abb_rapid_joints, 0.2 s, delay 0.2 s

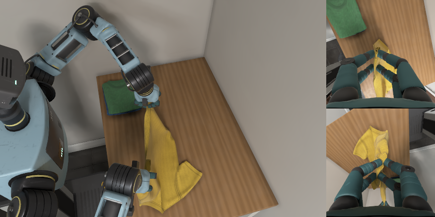R joints 128 79 -106 138 -71 80 80, 357 -199 249, 19 26 -95, -93 36 -9, 0, tips 17 -3 130, 19 11 132, -19 -1 129, -19 -16 129. L joints 122 21 -103 98 -76 97 52, 458 84 272, 19 26 -95, 93 -36 9, 0, tips 19 -2 128, 19 -17 129, -19 -20 129, -19 -5 128. Torso joints 668. Base. Camera 349 -473 1033, 15 55 -82, 97 -26 1
T_ROB_R: MoveAbsJ [128.4,78.8,-105.9,137.6,-70.8,80.4,79.8], vmax, fine, tool0;
T_ROB_R: g_MoveTo 0.0;
T_ROB_R: Set_thumb [17.3,-2.7,130.0];
T_ROB_R: Set_index [18.6,11.2,131.8];
T_ROB_R: Set_middle [-18.6,-0.5,129.0];
T_ROB_R: Set_ring [-18.6,-15.9,129.4];
T_ROB_L: MoveAbsJ [121.8,21.2,-102.9,98.4,-76.2,97.1,51.8], vmax, fine, tool0;
T_ROB_L: g_MoveTo 0.0;
T_ROB_L: Set_thumb [19.2,-2.1,128.2];
T_ROB_L: Set_index [18.6,-17.1,129.2];
T_ROB_L: Set_middle [-18.6,-19.9,129.2];
T_ROB_L: Set_ring [-18.6,-4.5,127.6];
Set_torso [668.0];
Set_base [0.0,0.0,0.0];

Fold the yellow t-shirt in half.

T_ROB_R: MoveAbsJ [127.5,77.4,-106.3,138.4,-68.2,80.6,79.8], vmax, fine, tool0;
T_ROB_R: g_MoveTo 0.5;
T_ROB_R: Set_thumb [19.2,31.5,101.5];
T_ROB_R: Set_index [18.6,-39.3,81.6];
T_ROB_R: Set_middle [-18.6,-41.2,83.3];
T_ROB_R: Set_ring [-18.6,30.6,90.5];
T_ROB_L: MoveAbsJ [121.7,23.8,-104.2,102.5,-73.1,97.0,54.7], vmax, fine, tool0;
T_ROB_L: Set_thumb [18.6,-31.1,102.3];
T_ROB_L: Set_index [18.6,29.8,91.2];
T_ROB_L: Set_middle [-18.6,27.5,93.1];
T_ROB_L: Set_ring [-18.6,-42.3,83.7];
Set_torso [667.0];
Set_base [-0.1,0.0,0.0];
